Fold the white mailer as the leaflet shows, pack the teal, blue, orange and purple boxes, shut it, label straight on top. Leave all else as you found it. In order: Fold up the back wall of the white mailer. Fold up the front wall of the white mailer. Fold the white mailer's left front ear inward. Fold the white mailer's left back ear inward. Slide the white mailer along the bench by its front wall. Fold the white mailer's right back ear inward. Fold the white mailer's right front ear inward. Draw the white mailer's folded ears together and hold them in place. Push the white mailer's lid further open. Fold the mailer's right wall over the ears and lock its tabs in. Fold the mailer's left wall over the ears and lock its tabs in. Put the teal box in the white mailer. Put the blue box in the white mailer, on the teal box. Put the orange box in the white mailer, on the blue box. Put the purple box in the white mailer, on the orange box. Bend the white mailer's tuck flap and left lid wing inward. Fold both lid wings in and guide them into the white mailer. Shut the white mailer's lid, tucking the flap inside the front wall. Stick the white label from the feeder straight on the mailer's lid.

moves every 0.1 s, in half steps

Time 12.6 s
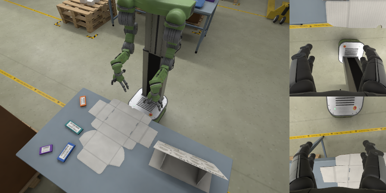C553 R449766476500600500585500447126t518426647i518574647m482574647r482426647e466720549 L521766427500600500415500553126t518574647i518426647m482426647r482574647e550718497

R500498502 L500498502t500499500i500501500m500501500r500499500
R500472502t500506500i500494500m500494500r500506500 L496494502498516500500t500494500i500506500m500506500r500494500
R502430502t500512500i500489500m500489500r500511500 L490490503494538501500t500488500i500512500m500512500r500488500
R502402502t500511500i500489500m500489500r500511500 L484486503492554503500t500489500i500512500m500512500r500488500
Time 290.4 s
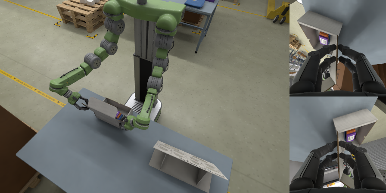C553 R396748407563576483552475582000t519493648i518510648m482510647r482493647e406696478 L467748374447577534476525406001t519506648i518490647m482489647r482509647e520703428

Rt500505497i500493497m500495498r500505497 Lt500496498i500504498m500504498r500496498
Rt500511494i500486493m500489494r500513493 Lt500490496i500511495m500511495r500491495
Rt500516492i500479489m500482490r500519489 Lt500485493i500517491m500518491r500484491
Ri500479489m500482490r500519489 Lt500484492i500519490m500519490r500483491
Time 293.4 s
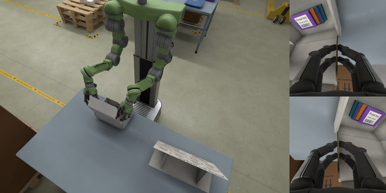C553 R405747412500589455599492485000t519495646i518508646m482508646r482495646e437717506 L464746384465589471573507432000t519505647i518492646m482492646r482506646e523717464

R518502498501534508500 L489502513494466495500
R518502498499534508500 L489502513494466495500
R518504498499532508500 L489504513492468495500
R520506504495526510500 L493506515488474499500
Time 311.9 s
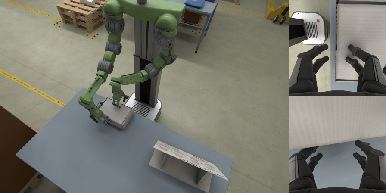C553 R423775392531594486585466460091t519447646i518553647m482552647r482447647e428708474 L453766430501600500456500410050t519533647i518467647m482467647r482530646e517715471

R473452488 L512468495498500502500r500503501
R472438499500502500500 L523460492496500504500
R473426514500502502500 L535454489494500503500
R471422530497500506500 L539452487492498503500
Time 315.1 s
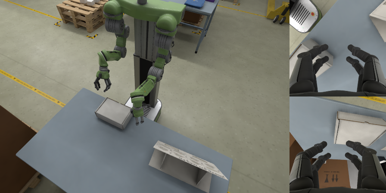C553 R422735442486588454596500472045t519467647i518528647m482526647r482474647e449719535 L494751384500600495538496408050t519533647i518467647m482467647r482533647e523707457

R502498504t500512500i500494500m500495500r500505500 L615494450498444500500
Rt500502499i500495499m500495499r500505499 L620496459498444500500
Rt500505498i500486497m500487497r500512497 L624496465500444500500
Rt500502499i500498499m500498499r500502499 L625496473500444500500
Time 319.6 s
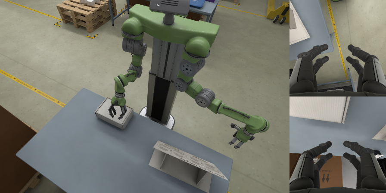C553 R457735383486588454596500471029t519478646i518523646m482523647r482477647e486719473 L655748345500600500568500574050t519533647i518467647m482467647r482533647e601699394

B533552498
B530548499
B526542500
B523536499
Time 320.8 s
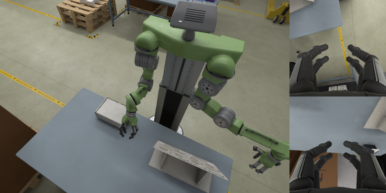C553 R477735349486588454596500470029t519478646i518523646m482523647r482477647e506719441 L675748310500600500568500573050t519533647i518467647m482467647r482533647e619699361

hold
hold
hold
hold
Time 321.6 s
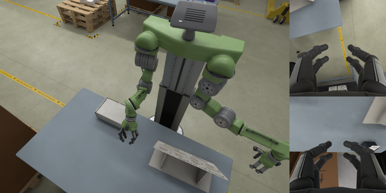C553 R478738338489587451594493467029t519477646i518523646m482523647r482477647e503720433 L675748309500600500568500573050t519533647i518467647m482467647r482533647e619699361

R520538389483514470500
R533542399479516464500
R546544408478518458500
R556544417478520454500
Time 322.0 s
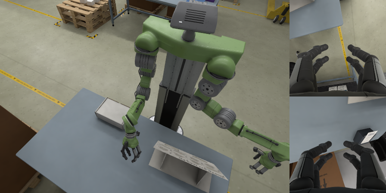C553 R483746317502582443586470460029t519477646i518523646m482523647r482477647e500722422 L675749309500600500568500573050t519533647i518467647m482467647r482533647e619699361

R561544423478520452500
R563544429481518448500
R564540435483516446500
R565536444485514444500
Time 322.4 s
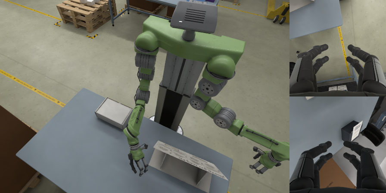C553 R499756298523567430559433455030t519477646i518523646m482523647r482477647e500725417 L675748309500600500568500573050t519533647i518467647m482467647r482533647e619699361

R565534450487514443500
R564530456489512443500
R564528462491510443500
R561526467493506443500
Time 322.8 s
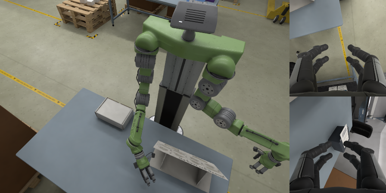C553 R514763287541548423522412457030t519477646i518523646m482523647r482477647e500727412 L675748309500600500568500573050t519533647i518467647m482467647r482533647e619699361

R559524471495504441500
R558522475497504442500
R554520479499502446500
R531510489499500466500
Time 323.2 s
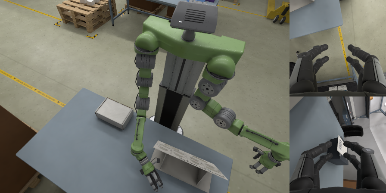C553 R527768280555527421483411458030t519477646i518523646m482523647r482477647e500729404 L675748309500600500568500573050t519533647i518467647m482467647r482533647e619699361

R508502499499500486500
hold
R500498504
hold
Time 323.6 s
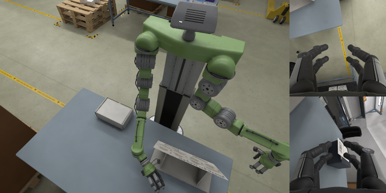C553 R528768280556523421478412459030t519477646i518523646m482523647r482477647e500729403 L675748309500600500568500573050t519533647i518467647m482467647r482533647e619699361

hold
R511504487500502500500
R525508472
R527506466500502500500
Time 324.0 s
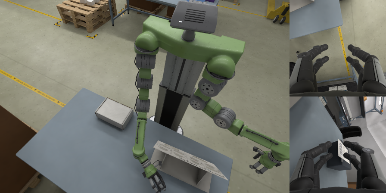C553 R531769277556523420477412459030t519477646i518523646m482523647r482477647e501728399 L675748309500600500568500573050t519533647i518467647m482467647r482533647e619699361

R525502468
R523500470
R520498474
R511498485
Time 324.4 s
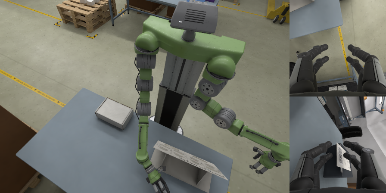C553 R535770270555523420477412459030t519477646i518523646m482523647r482477647e502724391 L675748309500600500568500573050t519533647i518467647m482467647r482533647e619699361

hold
hold
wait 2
Rt500502501i500498501m500497500r500503500
Rt500504501i500496501m500494500r500505500
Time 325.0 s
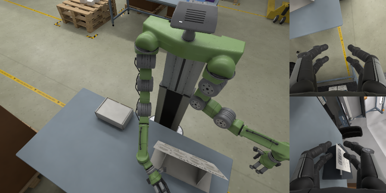C553 R536770269555523420477412459029t519478647i518523646m482523647r482477647e503724390 L675748309500600500568500573050t519533647i518467647m482467647r482533647e619699361

Rt500505500i500496500r500505500
Rt500506500i500494500m500494500r500506500
Rt500506500i500494500m500494500r500506500
Rt500506500i500495500m500494500r500506500
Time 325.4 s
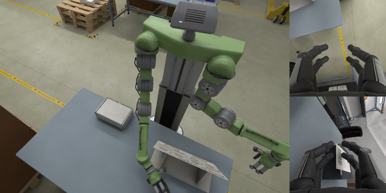C553 R536770269555523420477412459017t519485647i518517647m482516647r482484647e503724390 L675748309500600500568500573050t519533647i518467647m482467647r482533647e619699361

Rt500506500i500494500m500494500r500506500
Rt500506500i500494500m500494500r500506500
Rt500506500i500494500m500494500r500506500
Rt500506500i500494500m500494500r500506500
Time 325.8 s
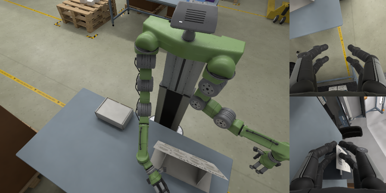C553 R536770269555523420477412459003t519492647i518510647m482509647r482491647e503724390 L675748309500600500568500573050t519533647i518467647m482467647r482533647e619699361

Ri500494500m500495500r500505500
Rt500503498i500496498m500495498r500504498
Rt500507496i500489494m500488494r500512494
Rt500503498i500496497m500495497r500505497
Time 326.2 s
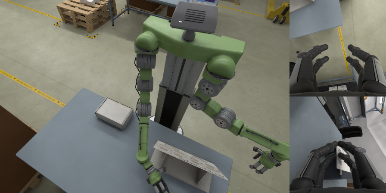C553 R536770269555523420477412459000t519494647i518507647m482507648r482492647e503724390 L675748309500600500568500573050t519533647i518467647m482467647r482533647e619699361

Rm500495497
R498496504
R498478502500502500500
R496458502
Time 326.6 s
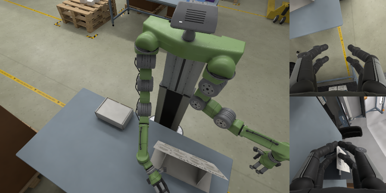C553 R536768268555523420477412459000t519495646i518508646m482507646r482493647e503724391 L675748309500600500568500573050t519533647i518467647m482467647r482533647e619699361

R490444505500500500500t500502499
R485438509
R474432516
R464428525
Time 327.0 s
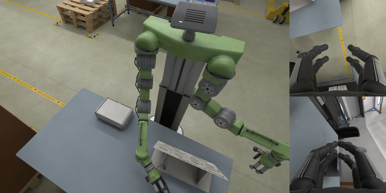C553 R533755270554524419477412459000t519495646i518508646m482506646r482493646e502724396 L675748309500600500568500573050t519533647i518467647m482467647r482533647e619699361

R455428536
R452432540
R469458527
R489484511
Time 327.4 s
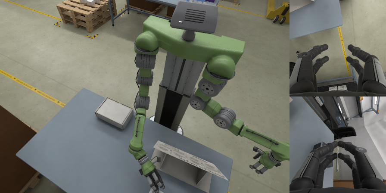C553 R524743276554524419477412459000t519495646i518508646m482506646r482493646e500724404 L675748309500600500568500573050t519533647i518467647m482467647r482533647e619699361

hold
hold
hold
Ri500497498
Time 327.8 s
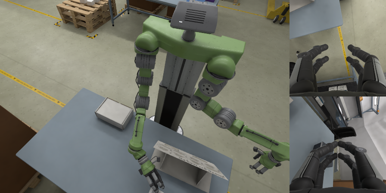C553 R524742277555523420477412459000t519495646i518508646m482506646r482493646e500724404 L675748309500600500568500573050t519533647i518467647m482467647r482533647e619699361

hold
hold
hold
R468488521504492498500
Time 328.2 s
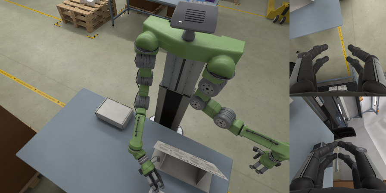C553 R524742277555523420477412459000t519495646i518508646m482506646r482493646e500724404 L675748309500600500568500573050t519533647i518467647m482467647r482533647e619699361

R438478539510484497500
R423476547512482495500i500496499
R423476547512480495500
R423476547512480495500
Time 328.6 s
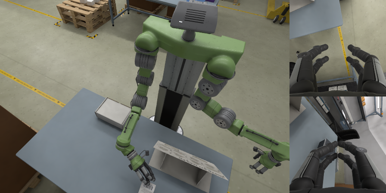C553 R510738286565528429480416449000t519495646i518508646m482506646r482493646e494723404 L675748309500600500568500573050t519533647i518467647m482467647r482533647e619699361

R426474546512480495500
R426476546512480495500
R430476542510480497500
R455486528506486499500
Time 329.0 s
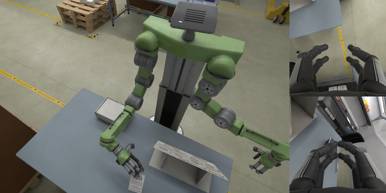C553 R495733295575531441485421440000t519495646i518508646m482506646r482493646e485718400 L675748309500600500568500573050t519533647i518467647m482467647r482533647e619699361

R483494513
hold
hold
hold
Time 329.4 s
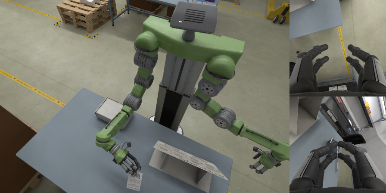C553 R493732297576531443486422439000t519495646i518508646m482506646r482493646e484717399 L675748309500600500568500573050t519533647i518467647m482467647r482533647e619699361

hold
hold
B498497499
B493490497
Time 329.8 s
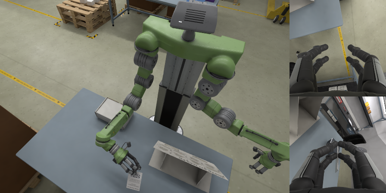C553 R492733297576532443486422439000t519495646i518508646m482506646r482493646e483717400 L674749309500600500568500573050t519533647i518467647m482467647r482533647e619699362

B488483494
B484477492
B479470490
B475464489
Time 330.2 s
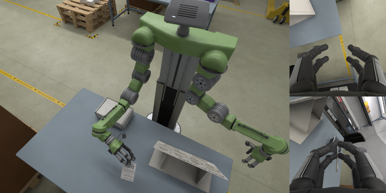C553 R482732312575531441485422439000t519495646i518508646m482506646r482493646e477717412 L665749319500600500570500571050t519533647i518467647m482467647r482533647e612699371

B471459487
L500498502 B468455485
B465451483
B463448482
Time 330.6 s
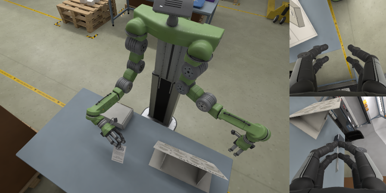C553 R466733337572531438482422440000t519495646i518508646m482506646r482493646e466717437 L648749336500600500574500568050t519533647i518467647m482467647r482533647e599699390

B461446482
B460444481
B460443481
B459442481
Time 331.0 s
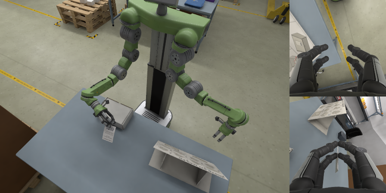C553 R447732370568531434479422441000t519495646i518508646m482506646r482493646e453717468 L630748358500600500577500564050t519533647i518467647m482467647r482533647e583699414

B459443481
B461445481
B463448482
B465451484
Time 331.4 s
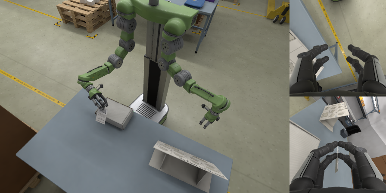C553 R431732403564531430475422443000t519495646i518508646m482506646r482493646e442717501 L612748380500600500581500559050t519533647i518467647m482467647r482533647e569699439

B468455485
B472460486
B476465488
B480471491
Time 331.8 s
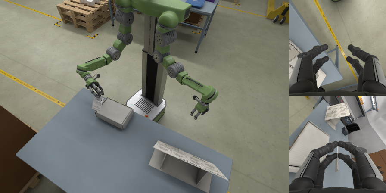C553 R420732426561531427473422444000t519495646i518508646m482506646r482493646e435717525 L601748396500600500583500556050t519533647i518467647m482467647r482533647e560699458

B484477493
B488483494
B493490496
hold
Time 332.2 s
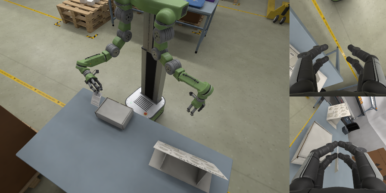C553 R417732435560531427472422444000t519495646i518508646m482506646r482493646e433717535 L597748403500600500584500555050t519533647i518467647m482467647r482533647e556699466

hold
hold
hold
R499496506
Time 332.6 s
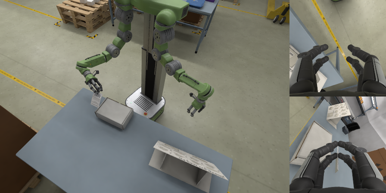C553 R417733433560532427472422444000t519495646i518508646m482506646r482493646e433717535 L597749401500600500584500555050t519533647i518467647m482467647r482533647e556699466

hold
hold
hold
hold
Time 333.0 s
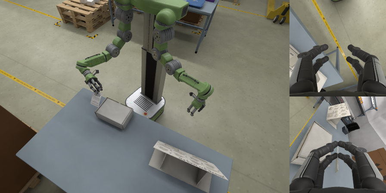C553 R417732434560531427472422444000t519495646i518508646m482506646r482493646e433717536 L597748402500600500584500555050t519533647i518467647m482467647r482533647e556699466

hold
hold
hold
R535510485 L464500479498524504500t500497500i500503500m500502500r500497500
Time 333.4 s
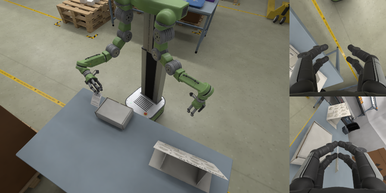C553 R418732434560531427472422444000t519495646i518508646m482506646r482493646e433717536 L596748401500600500585500553050t519533647i518467647m482467647r482533647e556699466

R571524464 L426502453495548506500t500494500i500505500m500505500r500495500
R586530456 L411504444495556508500i500505500r500495500
R582528457 L408504446493556507500t500494500i500505500m500505500r500495500
R569522464 L406504451493556509500t500494500i500506500m500505500r500494500
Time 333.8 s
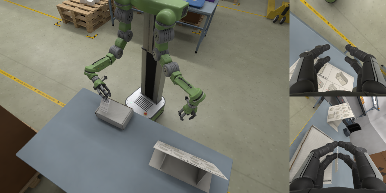C553 R436739424561532427473422444000t519495646i518508646m482506646r482493646e440720534 L577750389494600497599506513037t519526647i518473647m482472647r482527647e551699462

R554518475 L403500457493558509500t500494500i500506500m500505500r500494500
R533512487 L399500465493558509500t500494500i500506500m500505500r500494500
R516504495 L396502469493556509500t500494500i500506500m500505500r500494500
R506500501 L396502473493556509500t500494500i500506500m500505500r500494500
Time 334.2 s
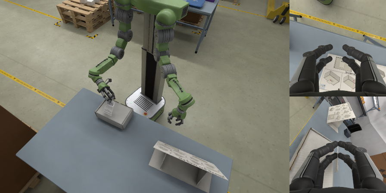C553 R442741420560531427472422444000t519495646i518508646m482506646r482493646e443721533 L557750381487599497596512475024t519519647i518479647m482477647r482521647e546700457

L396502477491556509500t500494500i500506500m500505500r500494500
L393500480491556509500t500494500i500506500m500505500r500494500
L393500486493556509500t500494500i500506500m500505500r500494500
L392500492491556509500t500494500i500506500m500505500r500494500
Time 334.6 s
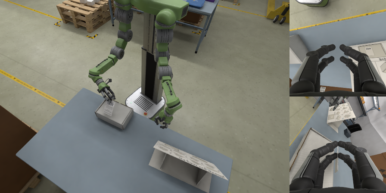C553 R442741420560531427472422444000t519495646i518508646m482506646r482493646e443721533 L531751376480598500572515433008t519511647i518487647m482484647r482513647e539701453

L390500498491554511500t500494500i500506500m500505500r500494500
L387498502491554511500t500494500i500506500m500505500r500494500
L389498506491556511500i500506500m500505500r500494500
L390500514491556511500m500505500r500495500
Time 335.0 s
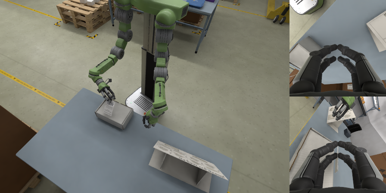C553 R442741420560531427472422444000t519495646i518508646m482506646r482493646e443721534 L506752377473596504537514408000t519506648i518492648m482489647r482507647e531702451

L390498518491556511500i500504499m500505500
R502498502 L389498524491556513500m500505500
Re498498498 L389498530491554513500t500497498i500505498m500502499r500497498e460510494
L392498535491554513500t500496498i500506498m500503498r500495498e460510498
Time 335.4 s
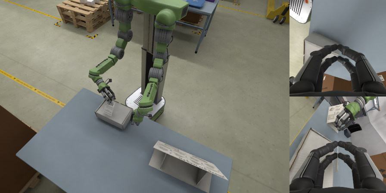C553 R442741420560531427472422444000t519495646i518508646m482506646r482493646e443721533 L484752381468594509500510401000t519506648i518493648m482492647r482506647e523703450

Re498500498 L392496539491554513500e460506496
L394496545491554515500t500495498i500508497m500505498r500494498
L402496545493552515500
L441496531495532510500
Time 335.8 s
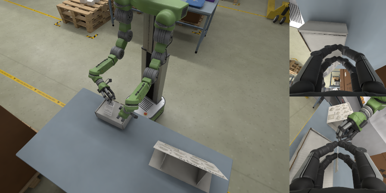C553 R442741420560531427472422444000t519495646i518508646m482506646r482493646e443721534 L459751391464592518457501410000t519506647i518493648m482492647r482504647e514704450

L481498512t500496498i500507497m500504498
Li500506497
hold
L502498502i500507497m500505498r500495497
